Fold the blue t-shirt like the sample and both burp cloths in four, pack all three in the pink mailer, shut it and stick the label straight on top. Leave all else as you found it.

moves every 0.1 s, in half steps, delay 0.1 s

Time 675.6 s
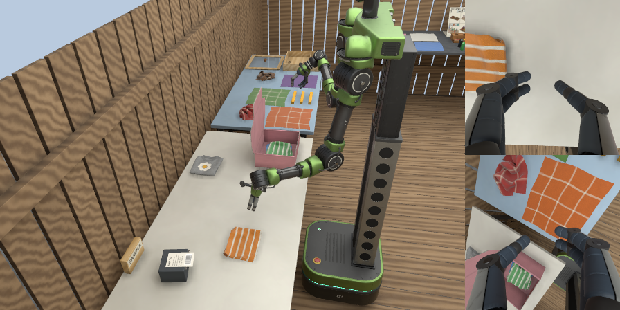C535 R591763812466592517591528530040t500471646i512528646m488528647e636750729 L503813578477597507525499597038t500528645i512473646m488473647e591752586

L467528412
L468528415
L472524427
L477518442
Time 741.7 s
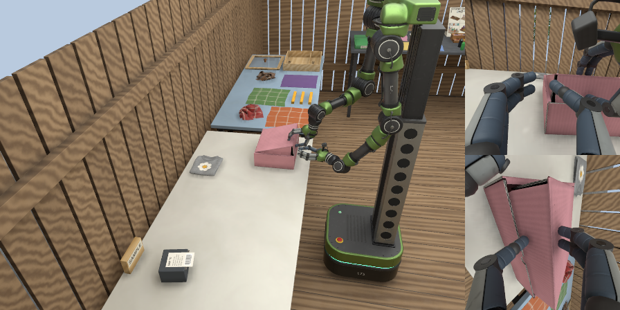C535 R571800699430569518433427517044t500471644i512532646m488532646e672736734 L575797668404486526525505597023t500521645i512481647m488481646e676735631

R505500499493500473500 L453480439460500497500m500498500
R507500500493500473500 L451480447456500495500
R507504500493500473500t500495501i500501501m500501501 L450482455454500495500i500499500m500499500
R507508500494500475500 L450482463452500494500t500501500i500499500m500499500
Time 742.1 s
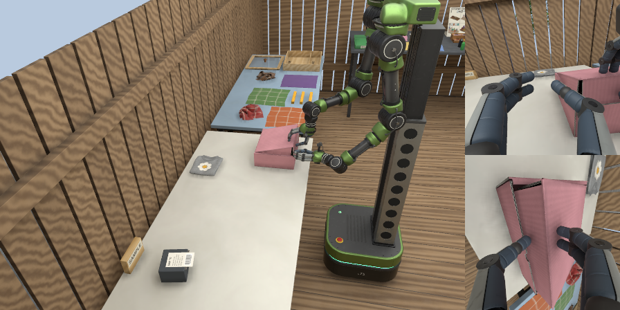C535 R571801699441580515423439519041t500472645i512531647m488531647e667735732 L567794659404496529526527593027t500523645i512479647m488479646e679734637

R508510498495500478500i500501500m500501500 L450480467452500494500
R508512498494500482500 L449478472452500494500i500499500m500499500
R507516500495500485500t500499500 L448478473451500496500
R507520500497500489500 L445480476451500496500t500501500i500499500m500499500
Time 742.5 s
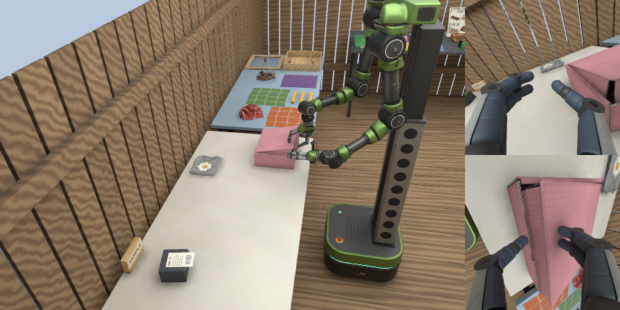C535 R573803698450586512417449521048t500468645i512533647m488533647e663735731 L559792654404507529528550582029t500523645i512478647m488478647e679734638

R507522500498500492500 L444480477451500496500
R505522499 L444480480452500494500t500501500i500499500m500499500
R505522499499500497500i500498500m500498500 L443480482454500495500t500501500i500499500
R505520499499500497500 L441480485453500497500t500501500i500499500m500499500
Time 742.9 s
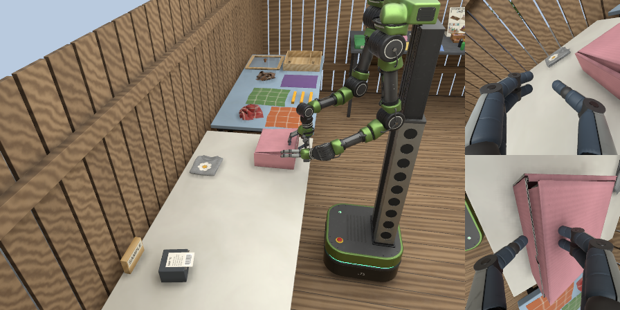C535 R573806698454588512415452521048t500468645i512533647m488533647e662734731 L550789651405516526530568567030t500524645i512477647m488477647e677735637

R505520499 L439482489451500496500i500499500m500499500
R504520500i500497500 L439482493451500496500t500501500i500499500m500499500
R504518500m500497500 L437482497452500494500i500499500m500499500
R504514500 L436482498452500494500t500501500i500499500m500499500
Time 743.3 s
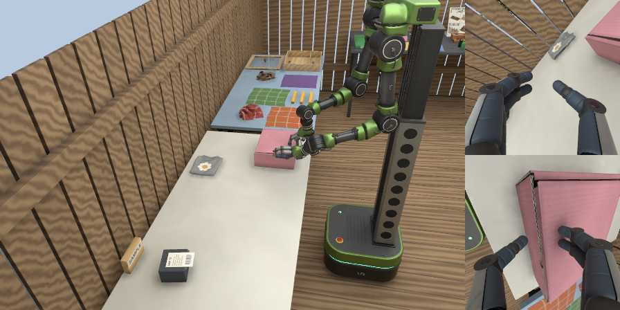C535 R574810698454588512414453522047t500468645i512532647m488532647e661734730 L538786648406526520533584543033t500525645i512476647m488476647e669736634

R504512500i500497499 L434484500452500494500
R504510500m500498499 L434484504451500496500t500501500i500499500m500499500
R502508501 L432484508451500496500m500499500
R502506501 L434484512453500497500
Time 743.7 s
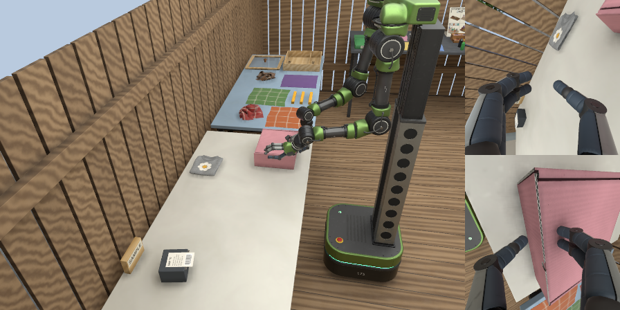C535 R574812698454588512414453521046t500468645i512531646m488531646e661734730 L527784648407534512535592519034t500526645i512475647m488475647e659737633

R502504501i500499500 L442486511460500497500
L455490512467500496500
L473492509
L488496504
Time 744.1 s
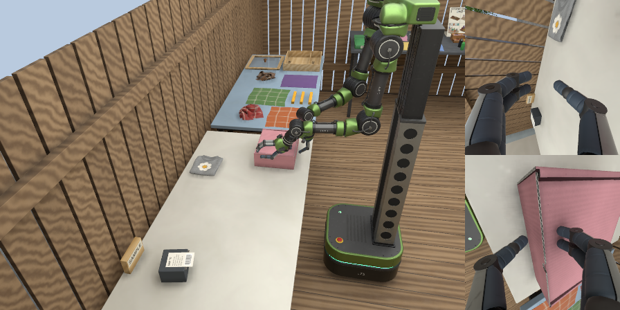C535 R574813698454588512414453521046t500468645i512530646m488530646e661734730 L518783650407537505537593500035t500527645i512475647m488474647e649737634

Rm500500501
Ri500500501
hold
Ri500501500m500501500 L502498501
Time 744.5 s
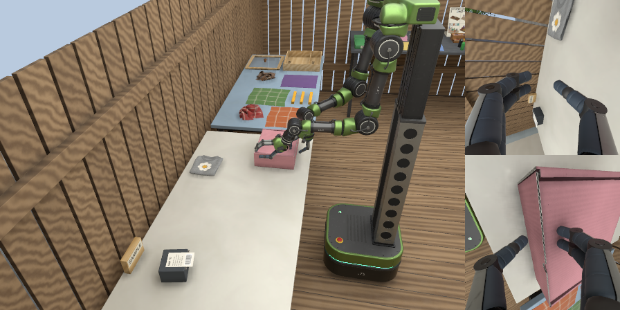C535 R574813698454588512414453521046t500468645i512531647m488531647e661734730 L518783650407538505538593499035t500527645i512475647m488474647e648737635

hold
hold
R502500501 L502498504
hold
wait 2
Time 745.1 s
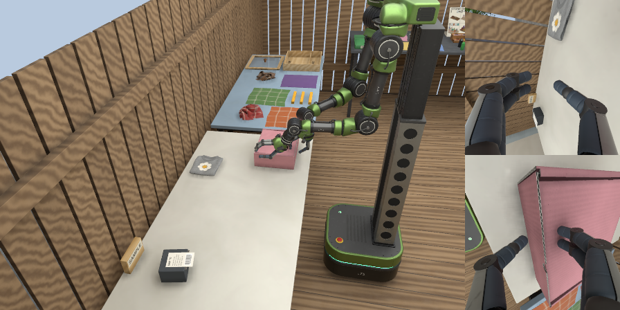C535 R574813698454588512414453521047t500468645i512532646m488531646e661734730 L518783650407538505538593499035t500527645i512475647m488474647e648737635

R504486500
R506470501498502499500
R506450501495508501500
R506436506491518504500
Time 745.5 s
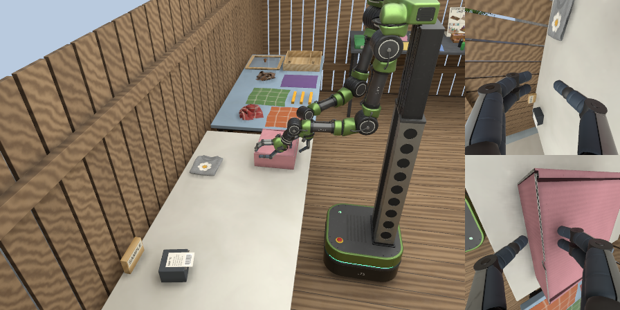C535 R575809698455588511415453523047t500468645i512532646m488532646e662734731 L518783650408538505538593499035t500527645i512475647m488474647e648737635

R502430515484528507500
R500430523481534507500
R498440529479536508500
R496452533478538510500t500501500
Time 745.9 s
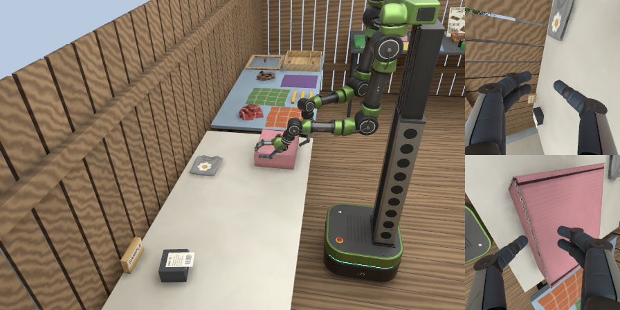C535 R574798701453588511422453542047t500468645i512532646m488532646e667735734 L518783650407538505538593499035t500527645i512475647m488474647e648737635

R497466536478538510500i500499500m500499500
R494476536479538511500i500499500
R494482536480538509500t500504500i500497500m500497500
R492484537479538508500t500501500i500500501m500500501
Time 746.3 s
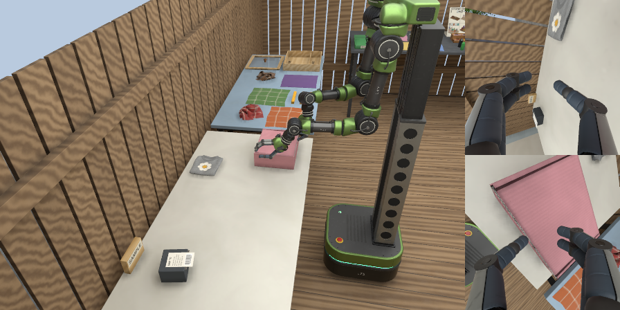C535 R573793707451587510436456563044t500469645i512531646m488531647e672736737 L518783650407538505538593499035t500527645i512475647m488474647e648737635

R489484540479538508500t500504500i500497500m500497500
R488484542478538510500t500499500i500499500m500499500
R486486546478538510500t500499500
R485488547478538510500t500499500
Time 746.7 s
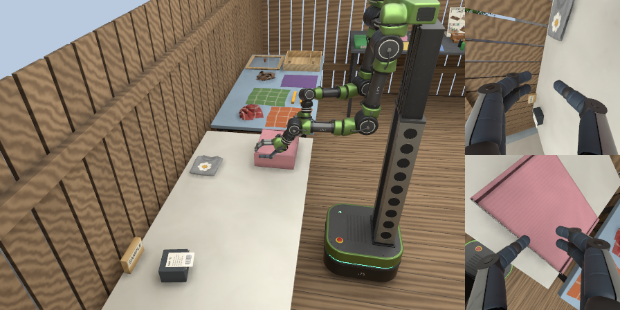C535 R571791714450586510453463581042t500470645i512529647m488529647e676737739 L518783650407538505538593499035t500527645i512475647m488474647e648737635

R482488550479538511500
R482490550480538509500t500501500i500499500m500499500
R481490551479538508500
R477490554478538510500
